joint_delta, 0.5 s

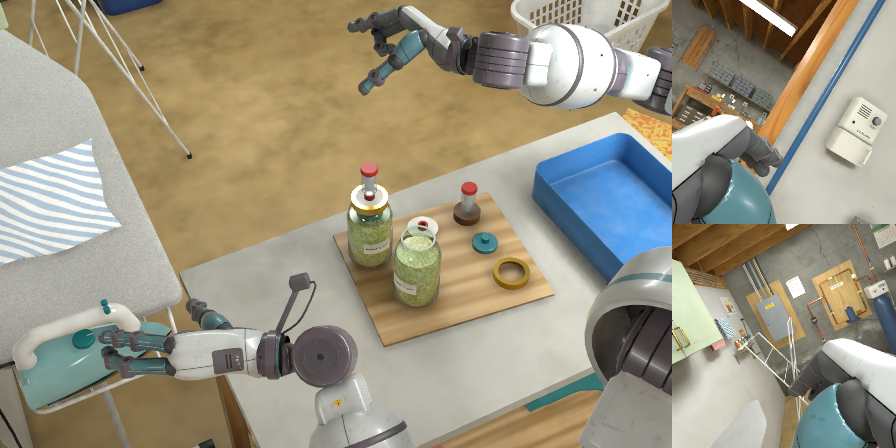R joints 64 42 -48 126 10 -78 121, 727 -90 548, 68 58 -45, 71 -67 21, 83, tips 21 -14 152, 22 125 154, 8 54 96. L joints 9 44 8 132 -16 -69 117, 628 502 473, 95 0 -31, -10 -95 -31, 119, tips 21 14 152, 30 -130 154, 6 -130 154. Torso joints 556. Base. Camera -82 897 1481, 46 -51 -73, -77 -64 -4

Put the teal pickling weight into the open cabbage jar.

R510504487499518504463501t500500500i500504498m500501496 Lt500500500m500500500 B500500500
